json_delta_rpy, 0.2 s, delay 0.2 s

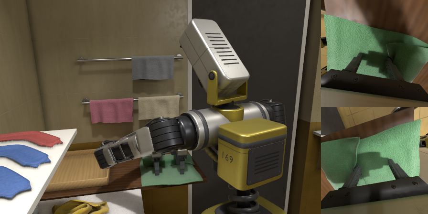R 385 -14 16, 3 -1 -100, -96 29 -3, 78. L 427 97 16, 3 -2 -100, 95 -30 4, 67. Base. Camera -529 501 571, 89 -41 -23, -42 -91 -3

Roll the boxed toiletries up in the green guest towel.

{"right": {"position": {"x": 2.2, "y": -0.3, "z": 0.2}, "rotation": {"roll": -0.1, "pitch": -0.1, "yaw": 0.3}, "grip": 0.77}, "left": {"position": {"x": 1.6, "y": -0.5, "z": 0.1}, "rotation": {"roll": 0.1, "pitch": -0.1, "yaw": 0.0}, "grip": 0.67}}
